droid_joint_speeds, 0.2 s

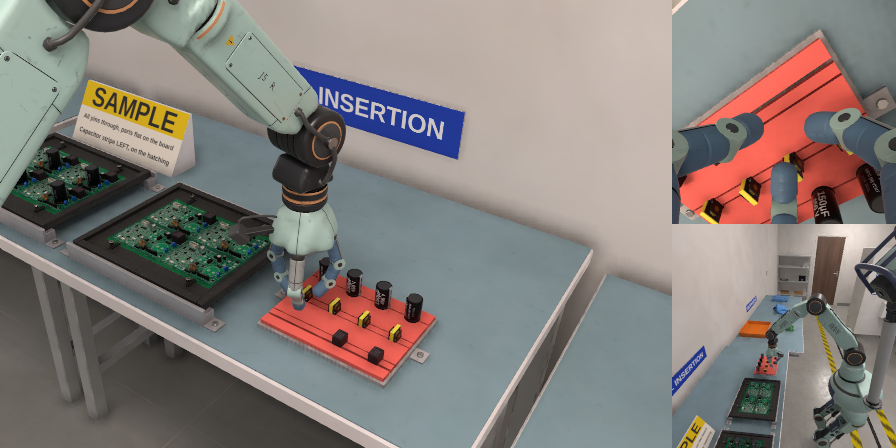R joints 11 30 100 2 43 -37, 482 -99 71, 0 0 -100, 91 41 0, 31, tips 0 -23 146, 20 11 146, -21 12 146. Torso joints 274. Base. Camera -161 -539 682, 72 44 -54, 54 -84 4

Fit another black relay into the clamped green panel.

[0.32, 0.05, -0.05, 0.05, -0.01, 0.37, 0.78, 0.000, 0.000, 0.000, 0.000, 0.000, 0.000, 0.000, 0.000, 0.000, 0.000, 0.000, 0.000, 0.00]
